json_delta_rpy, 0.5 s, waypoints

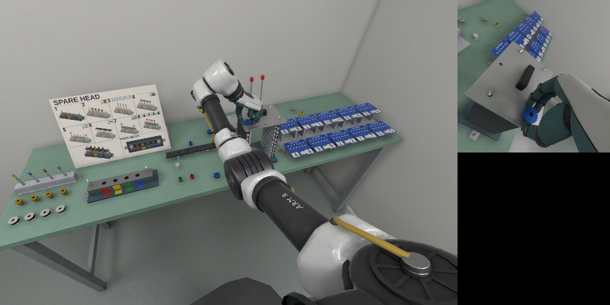R 586 -399 244, 0 -1 -100, -18 -98 1, 22, tips 16 27 124, 25 64 126, 6 64 125, -10 43 56, -22 42 51. Base. Head -28 45. Camera 69 -43 713, 62 -33 -71, -47 -88 0

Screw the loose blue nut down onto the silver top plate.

{"arm": {"position": {"x": -0.1, "y": 0.9, "z": -0.4}, "rotation": {"roll": 0.5, "pitch": -0.1, "yaw": 47.0}, "grip": 0.32, "thumb": {"thumb_x": -0.5, "thumb_y": -3.6, "thumb_z": 0.0}, "index": {"index_x": 0.1, "index_y": 4.5, "index_z": 0.0}, "middle": {"middle_x": 0.3, "middle_y": 4.7, "middle_z": 0.1}, "ring": {"ring_x": -0.3, "ring_y": -0.6, "ring_z": 0.1}, "little": {"little_x": 0.5, "little_y": 0.1, "little_z": 0.4}}, "base": {"forward": 0.5, "left": -0.3, "turn_left": 0.0}}
